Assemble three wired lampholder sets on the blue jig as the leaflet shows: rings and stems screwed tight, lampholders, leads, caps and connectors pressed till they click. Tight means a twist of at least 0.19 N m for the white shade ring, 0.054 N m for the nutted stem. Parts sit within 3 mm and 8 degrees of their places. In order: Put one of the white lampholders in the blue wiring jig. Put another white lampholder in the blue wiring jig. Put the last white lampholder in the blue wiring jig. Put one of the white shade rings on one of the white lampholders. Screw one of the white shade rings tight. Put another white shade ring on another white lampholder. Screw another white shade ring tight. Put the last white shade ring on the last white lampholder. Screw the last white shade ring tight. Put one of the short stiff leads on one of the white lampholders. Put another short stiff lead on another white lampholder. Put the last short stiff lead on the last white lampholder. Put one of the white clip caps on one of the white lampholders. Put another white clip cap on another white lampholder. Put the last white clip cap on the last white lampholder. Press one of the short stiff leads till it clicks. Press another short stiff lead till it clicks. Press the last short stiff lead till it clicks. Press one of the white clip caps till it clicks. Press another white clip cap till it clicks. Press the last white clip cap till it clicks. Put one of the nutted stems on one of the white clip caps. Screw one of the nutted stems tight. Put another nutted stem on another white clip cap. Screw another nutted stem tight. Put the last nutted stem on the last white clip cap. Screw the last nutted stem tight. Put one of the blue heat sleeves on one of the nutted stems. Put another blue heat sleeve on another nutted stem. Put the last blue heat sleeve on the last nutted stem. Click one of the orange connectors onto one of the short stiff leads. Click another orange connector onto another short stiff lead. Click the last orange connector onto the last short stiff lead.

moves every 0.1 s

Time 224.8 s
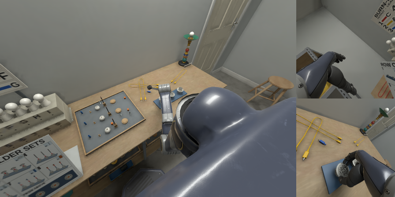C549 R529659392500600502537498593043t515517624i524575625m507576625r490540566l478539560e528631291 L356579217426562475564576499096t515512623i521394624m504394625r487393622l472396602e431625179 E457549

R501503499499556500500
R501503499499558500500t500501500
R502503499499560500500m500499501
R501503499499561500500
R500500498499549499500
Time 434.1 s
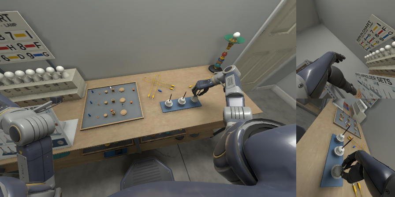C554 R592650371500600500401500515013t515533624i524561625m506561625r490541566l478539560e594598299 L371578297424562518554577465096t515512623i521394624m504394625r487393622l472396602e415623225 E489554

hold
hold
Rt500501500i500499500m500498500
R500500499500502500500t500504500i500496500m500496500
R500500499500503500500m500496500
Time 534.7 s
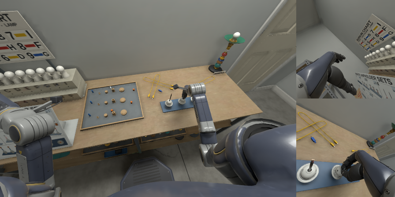C554 R566650366499600500537500593000t515538624i523552625m506555626r490540560l479539555e572627268 L371578297424562518554576465096t515512623i521394624m504394625r487393622l472396602e415623225 E489554

R499500499500555499500
R499500500499556499500r500501497l500501498
R499500500499557499500t500508497m499493497l500501498
R499500500499556499500
R499499499499538499500m499492496r499501499l500501498
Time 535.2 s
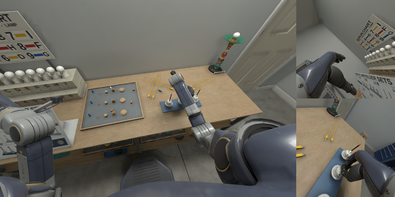C554 R566650366500600501598500518000t515538624i523551625m506554626r490541557l479540552e567621288 L371578297424562518554576465096t515512623i521394624m504394625r487393622l472396602e415623225 E489554

R499499498499515499500
R499499498t500506498i500499499r500501499e502497506
Rt500505498r500501499
Rt500504499m499493497
Rt500505499
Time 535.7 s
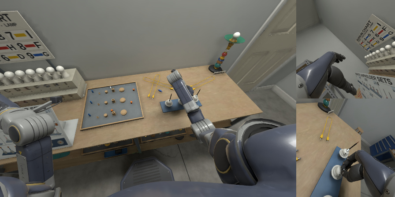C554 R566650366501600500599499512001t515537624i523552624m506554626r490542556l478541551e566619292 L371578297424562518554576465096t515512623i521394624m504394625r487393622l472396602e415623225 E489554

hold
R500499499500498500500t500502499i500499500m500498499
R500499499500495500500t500499500i500501500m501501500
R500500499500477501500t500498500i500502500m501502500
R501500499500456501500t500497500i500503500m500503500
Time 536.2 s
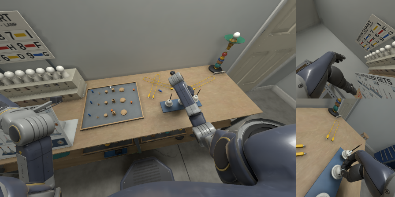C554 R566650366500600499593500536004t516536624i523553624m507555626r490542556l478541551e568621288 L371578297424562518554576465096t515512623i521394624m504394625r487393622l472396602e415623225 E489554

R501499498500445500500t500496500i500503500m500503500
R500499498501443500500i500503500m500503500e508513456
R500500498501445500500t500501500
R501500499501446500500t500502500
R501499500501446500500t500501500i500501500m500503500r500499502l500499501
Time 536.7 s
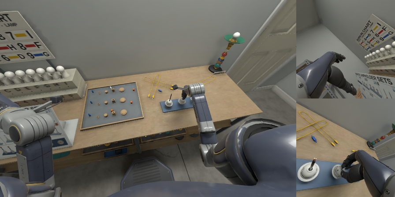C553 R565650366501600500516500599008t516534624i523557624m507559626r490542556l478541551e572627269 L371578297424562518554576465096t515512623i521394624m504394625r487393622l472396602e415623226 E489554

R502499500501447501500i500502501r500498502l500499502e524492498
R502500499500446501500t500499500i500503501r500498506l501499505
R503500499500443501500l501499504
R502499499500442501500i500502500
R501498500500441501500t500499500r500500502l500500502
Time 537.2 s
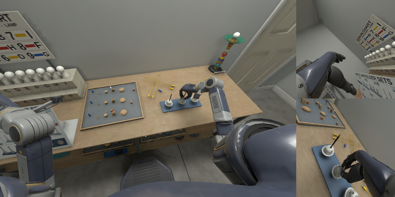C554 R566650365501600500422500563012t516534624i523560625m507562626r490540562l479539556e588618275 L371578297424562518554577465096t515512623i521394624m504394625r487393622l472396602e415623225 E489554

R501499500500441501500m500499499r500500502l500500502
R501498500500441501500r500500502
R500497500500450501500r500500502l500500502
R499497500500473501500r500500502
hold
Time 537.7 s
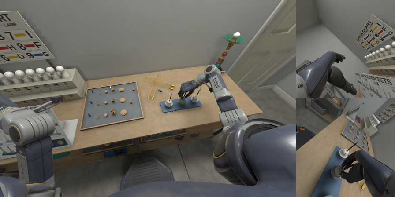C554 R566650365499600500401499489012t515533624i523561625m507560625r490540565l478540559e593602296 L371578297424562518554576465096t515512623i521394624m504394625r487393622l472396602e415623225 E489554

Rl501500501
hold
hold
R500499500t500501500i500499500m500498500
R500499500500501499500t500504500i500496500m500496500
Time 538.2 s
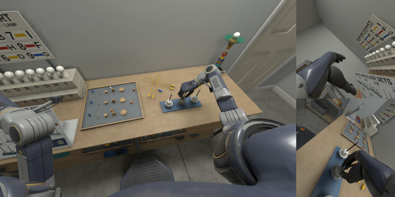C554 R566650366499600500401499489011t516533624i523560625m507560625r490540566l479539559e593602297 L371578297424562518554576465096t515512623i521394624m504394625r487393622l472396602e415623225 E489554

R500499499500502499500
R500499498500504500500t499504500i500496500m500496500
R500499499500508500500t499503500i500495500m500496500
R500499499500515500500t500504500m500496500e504507487
R500500498500531500500t500499500i500501500m500498500
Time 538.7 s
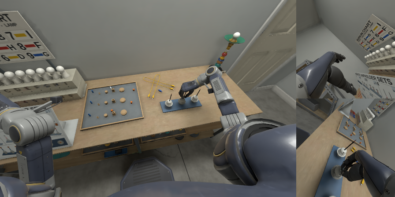C554 R566650366500600500400500509002t515537625i524555626m507554625r490540566l479539559e594604293 L371578297424562518554577465096t515512623i521394624m504394625r487393622l472396602e415623225 E489554

R500500498500547500500t501504499i499498499
R500500498500555500500t501508497i499496498m499498498r500500498l500500498
R500500498500557500500t501511496i499494498m499496498r500500497
R499499499501557500500m499496498l500500497
R499499500501557500500t502509497i499494498m500496498r500500497
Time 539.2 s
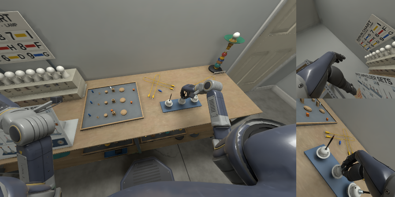C553 R566650365500600500457500590000t514540623i524555625m506553624r490540563l479540557e584621272 L371578297424562518554576465096t515512623i521394624m504394625r487393622l472396602e415623226 E489554

R499499500500556500500r500500497l501500498e469517485
R499499500500555499500l501501498
R499499500500554499500r500500497l501501498
R499499500500554499500
R500499500500555499500m500497499r500501497l500500498e497493532
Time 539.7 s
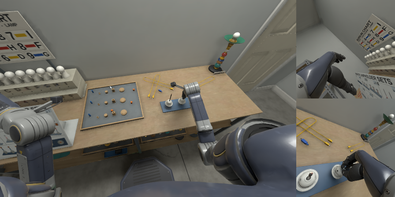C553 R566650365500600500555500584000t514540623i524554625m506552624r490540559l479540554e571627270 L371578297424562518554576465096t515512623i521394624m504394625r487393622l472396602e415623225 E489554

R500499501499556499500
R501499501499557499500l500500498
R500499500500556499500
R500499500499539499500t502509497r499501499l500501499
R500498499499516500500
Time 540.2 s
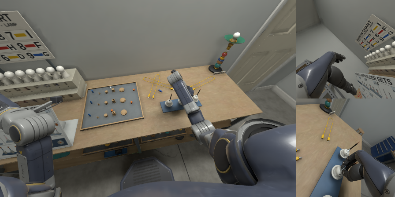C554 R566650366501600500599499512000t513540623i524554625m506552624r490541557l479541552e567620291 L371578297424562518554576465096t515512623i521394624m504394625r487393622l472396602e415623225 E489554

hold
Rt503508498i498496499m500498499r500501499l500501499
R500499499t502506498i499497499m500499499
R500499499499498500500t502504499i499498499m500501500r500501501l500500501
R500499499499494500500t502498500i499502500m500505501r500500504
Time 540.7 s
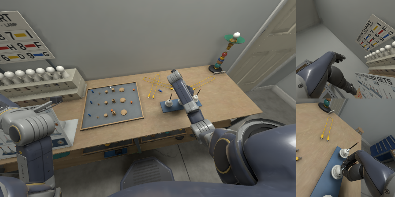C554 R566650366500600500599500514000t514540624i524555625m506553624r490542557l478542551e566619292 L371578297424562518554576465096t515512623i521394624m504394625r487393622l472396602e415623225 E489554

R501499499500477500500t501494501i500505500m500508501r500498508l501498505e511507483
R501500498500456500500t501493501i500505500r500499505l501498507
R500500497500445500500t500494501i500505500m500506501
R500499498500443500500t500497500i500502500m500502500r500500502l500499504e508513456
R500499499500444500500t500499500r500499503
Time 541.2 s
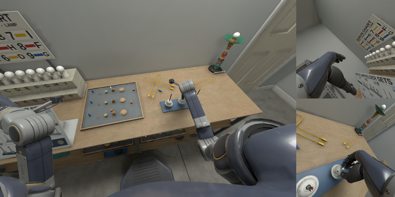C553 R566650366501600499554500584014t515532625i524561625m506561625r490541564l479539559e572626275 L371578297424562518554577465096t515512623i521394624m504394625r487393622l472396602e415623226 E489554

R500500499501446501500
R500500500501446501500e515498485
R501499500501446501500
R502500499500446501500
R502500499500444501500
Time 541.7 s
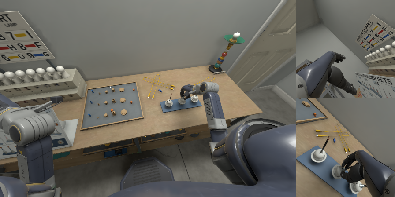C553 R566650366501600500457501590014t515532625i524561625m506561625r490540566l479539560e581623269 L371578297424562518554577465096t515512623i521394624m504394625r487393622l472396602e415623225 E489554

R501499499500442501500
R501499500500441501500
R500499500500441501500
R500498500500441501500
R499497500500450501500
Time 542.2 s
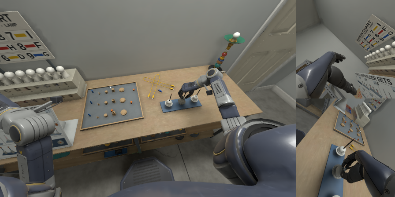C554 R566650366501600501400501503014t515532625i524561625m506561625r490540566l479539560e594606290 L371578297424562518554577465096t515512623i521394624m504394625r487393622l472396602e415623225 E489554

R499497500500473501500
R500498499500492501500
hold
hold
hold
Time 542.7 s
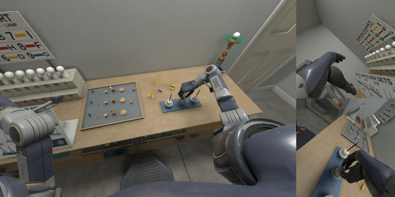C554 R566650366499600500401499489014t515532625i524561625m506561625r490540566l479539560e593601297 L371578297424562518554577465096t515512623i521394624m504394625r487393622l472396602e415623225 E489554

Rt500503500i500497500m500498500
R499499500500501500500t500506500i500495500m500495500
R499499499500503500500i500495500
R500499499500504500500t500505500i500494500m500495500
R500499499500508500500t500500499i500494500m500495500e504502494
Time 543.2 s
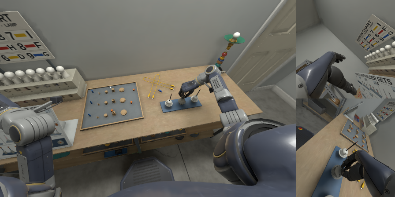C554 R566650366499600500400499494004t515537625i524555626m506556625r490540566l479539560e593602296 L371578297424562518554577465096t515512623i521394624m504394625r487393622l472396602e415623225 E489554

R500500499500514500500m500495500
R499500498500531499500t500504499i499499499m500499499
R500500498500548499500t501510498i499498499m500499498r500500499l500500499
R500500497500555500500t502514496i499497498m500497497r500500497l501500497
R499499498500557501500t502513496i499496498m500494497
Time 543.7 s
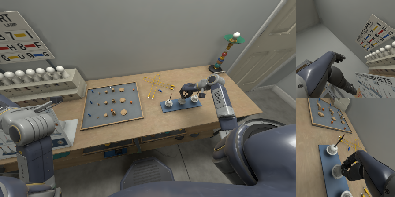C554 R566650366500600500423500564000t514539624i524552625m507556625r490540564l479539558e592614279 L371578297424562518554577465096t515512623i521394624m504394625r487393622l472396602e415623225 E489554

R498499499500557500500r500500497l501501497
R498499499501557499500t502510497m499492497r500500497l501501497
R498499499501556499500e469518484
R499499499500554500500t503510497r500500497l500500498
R499500500500554500500
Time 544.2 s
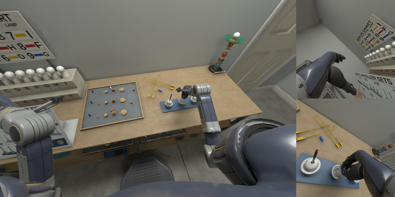C554 R566650366499600500517500599000t514540624i524552625m506555626r490540560l479540554e576626267 L371578297424562518554576465096t515512623i521394624m504394625r487393622l472396602e415623225 E489554

R499500500500555499500r500501497l500500498
R499500499500555499500
R500500500499556499500e496488542
R500500500499557499500r500501499l500501499
R500499500499556499500
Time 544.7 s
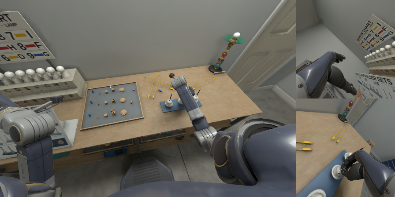C554 R566650366500600500594500534000t515540624i524552625m506554625r490541557l479541552e570622284 L371578297424562518554576465096t515512623i521394624m504394625r487393622l472396602e415623225 E489554

R500499499500538499500
R500499499500515499500t501510497r499501499l500501499
R501499498500503500500t500509497m500496498
R501499498t500507497i499497499m500497498r499501499
Rt501508497i499496499
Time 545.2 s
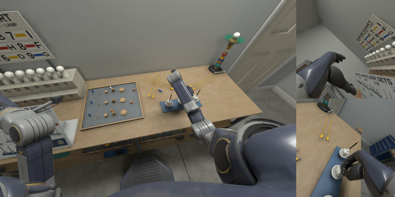C554 R566650366501600500599499511000t515540624i524553625m506555625r490542556l478542551e566619292 L371578297424562518554577465096t515512623i521394624m504394625r487393622l472396602e415623225 E489554

Rm500496498r500501500
R500499499500498500500t500506498i499498499m500498499r500500501l501499501
R500499499500494500500t500499500i500503500m500502500r501497503l501498503
R501499499500477500500t500494500i500507500m500505500r501497506l501498507e511507483
R501500499500456501500t500493500i500507500m500505500r500499508l500499504
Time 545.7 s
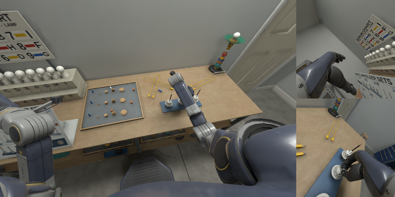C554 R566650366501600500594500535006t515537624i524557625m506558625r491540561l479539556e569620288 L371578297424562518554576465096t515512623i521394624m504394625r487393622l472396602e415623225 E489554

R501500498500444501500t500494500i499506500m500505500l500499503
R500499498500441500500m500502500l500500502e509513454
R500499499501442500500t500499500i500501500r500500502
R500499499501445501500
R500499500501446501500l500500501e516498487
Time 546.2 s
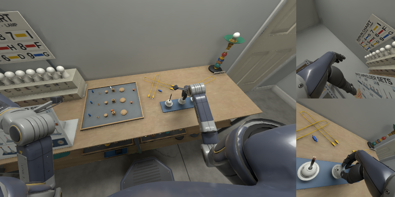C553 R566650365500600499515501599014t515532624i524561625m506561625r490540566l478539559e574626268 L371578297424562518554576465096t515512623i521394624m504394625r487393622l472396602e415623225 E489554

R501499500501446500500
R502499499501446501500
R502499499500444501500
R502499500500442501500
R501499501500441501500
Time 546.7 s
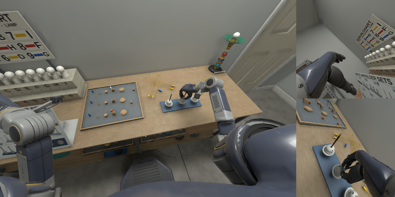C553 R566651366501600500421501562014t515532624i524561625m506561625r490540566l478539559e590617275 L371578297424562518554577465096t515512623i521394624m504394625r487393622l472396602e415623225 E489554

R500498501500440502500
R500498500500441502500
R499497500500452501500e501465546
R499497500500475501500
hold
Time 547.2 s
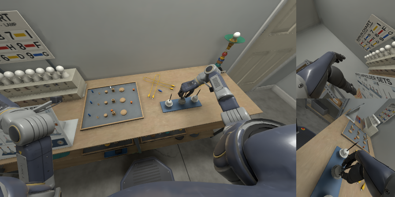C554 R566650366499600500401499488014t515532624i524561625m506561625r490540566l478539559e594600297 L371578297424562518554576465096t515512623i521394624m504394625r487393622l472396602e415623225 E489554

hold
hold
hold
Rt500502500i500497500m500497500
R499500499500501499500t500504500i500496500m500495500
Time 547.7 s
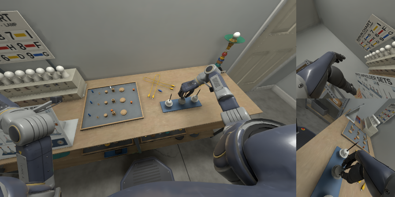C554 R566650366499600500401499489012t515533624i524560625m506560625r490540566l478539559e594600297 L371578297424562518554576465096t515512623i521394624m504394625r487393622l472396602e415623225 E489554

R500499499500503499500i500495500m500495500
R500499499500505500500t500503500i500495500m500495500
R500499499501508500500t500503500i500495500m500495500
R500500499500514500500t500501500i500495500m500495500
R500500498500531500500i499499499m500499499
